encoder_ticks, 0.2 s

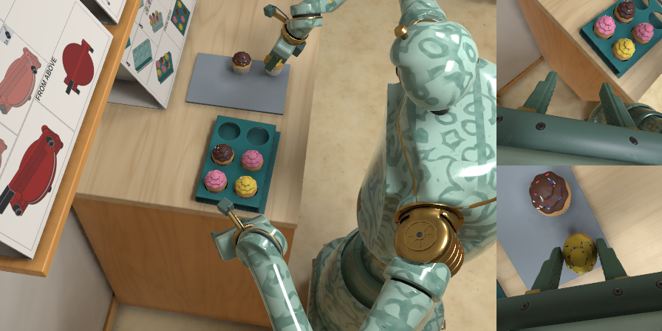R joints 110 86 -118 130 -143 81 44, 410 -394 68, 35 -10 -93, -28 -96 0, 46. L joints 66 66 -55 132 -122 75 -14, 442 177 159, 36 -51 -79, -82 -58 0, 60. Torso joints 314. Base. Camera 354 730 1326, 5 -52 -85, -99 -14 2
3296,3027,711,3529,426,2965,2551,46,2795,2796,1417,3545,660,2903,1887,60,314,0,0,2048

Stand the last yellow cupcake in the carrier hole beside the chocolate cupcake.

3332,3000,759,3545,467,3036,2507,43,2795,2796,1417,3543,661,2902,1886,60,314,0,0,2048
